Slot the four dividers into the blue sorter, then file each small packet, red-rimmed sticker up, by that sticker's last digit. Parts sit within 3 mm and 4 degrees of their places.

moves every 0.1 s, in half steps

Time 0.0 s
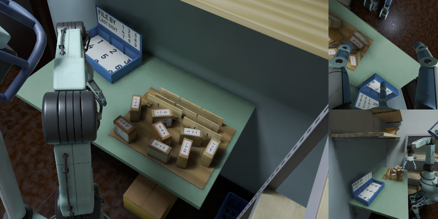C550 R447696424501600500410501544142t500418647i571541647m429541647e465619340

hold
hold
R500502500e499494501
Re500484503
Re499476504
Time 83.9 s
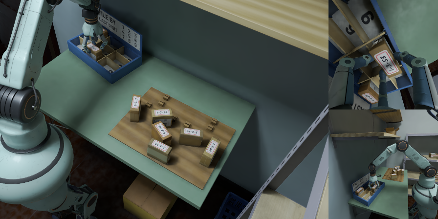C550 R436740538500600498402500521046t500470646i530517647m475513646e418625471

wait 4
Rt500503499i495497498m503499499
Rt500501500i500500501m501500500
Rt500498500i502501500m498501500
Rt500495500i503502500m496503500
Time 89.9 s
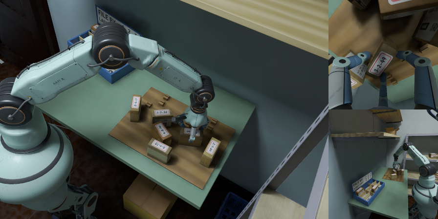C550 R549744420500600499514501599067t500459646i536520647m464521647e475635416

R500500500
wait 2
Rt500511500i489494500m510494500
hold
Rt500505500i496498500m504498500
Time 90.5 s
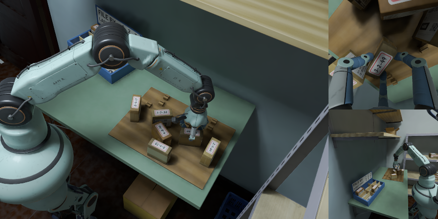C550 R549744420500600499514501599052t500466646i530517647m470517647e475635416

Rt500503499i495497498m505497498
Rt500506498i492495497m508495497
Rt500507498i491494497m509494497
R500494500t500509498
R500486500i495495498m506495498
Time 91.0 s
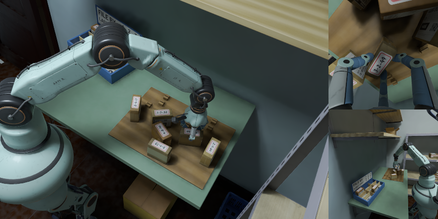C550 R549744420500600499514501599045t500467646i525515646m475515645e475635416

R500470500t500510497i495494498m504495498
R500450500m504494498
R500426500i496493498
R499410501t500508498m504493499
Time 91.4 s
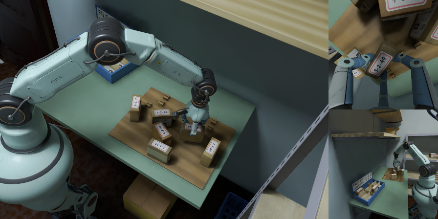C550 R549734420500600500514500599044t500468646i524515646m475515645e472630415

R484408515500502500500
R460430539500506500500
R441452560500510500500
R431474572499512501500
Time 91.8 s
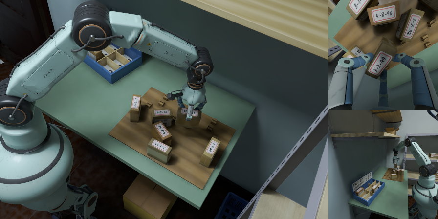C550 R542718428501600500518500598044t500467647i525515646m475515646e462620418

R427488577500514503500i497493498m503494498
R424498579501516501500
R427502577500514500500i493496497m507496497
R427504577500514500500
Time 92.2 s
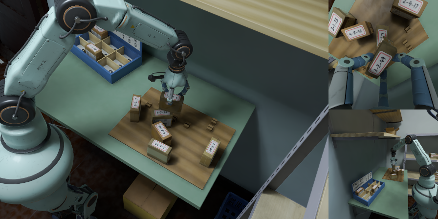C550 R526717445501600499529501596044t500467647i525514646m476515646e451612425

R427506577501514501500
R427506577501514501500
R427506577501516501500
R425506578501516501500i496494498m504494498
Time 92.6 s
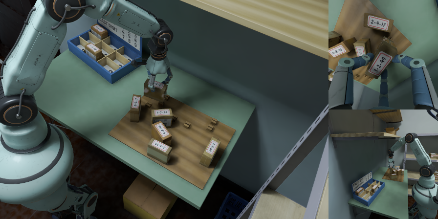C550 R510718462501600499540501592042t500467647i523516645m478515645e442608430

R425508578501514501500
R427506577501514501500
R427506577501514501500
R427506577501514501500
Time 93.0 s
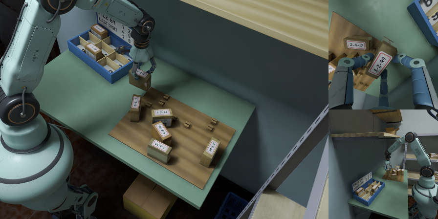C550 R493720479500600499550500587042t500467647i523515645m478515645e436607436

R427508577501514501500
R427508577500514500500
R427508577500516500500
R427506577501516501500
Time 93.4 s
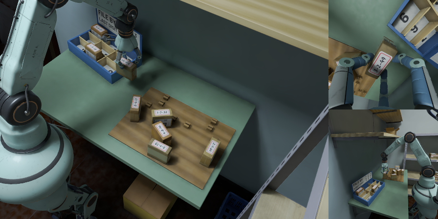C550 R477722496501600499559500581042t500467647i523515645m478515645e430608443

R427508577501514501500
R428510575501514501500
R435512568501512501500
R447512557m503494498
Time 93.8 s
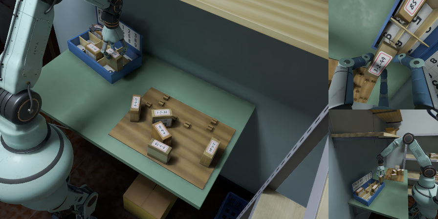C550 R462724513501600499567500574042t500467647i523515645m478515645e426611451

R461512540501504501500i497493498
R478512524
R489508511
Ri495496498m504496498
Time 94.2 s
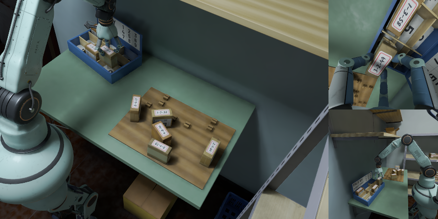C550 R456726519500600499569500573042t500467647i523515645m478515645e424613455

R500500500
hold
hold
hold
R500512500499500501500
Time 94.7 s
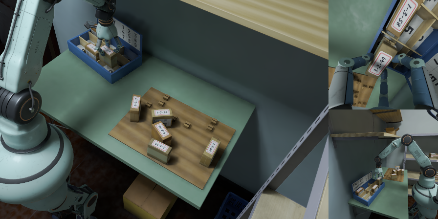C550 R456726519500600500569500573042t500467647i523515645m478515645e424613455

R503526500497500503500
R504544501494500503500
R503556503
R500556500
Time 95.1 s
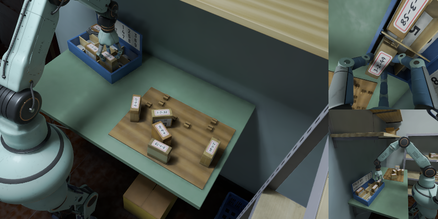C550 R456737519498600497569504573042t500467647i523515645m478515645e427618460

R499546499
R500530500
R500516500
R500508500
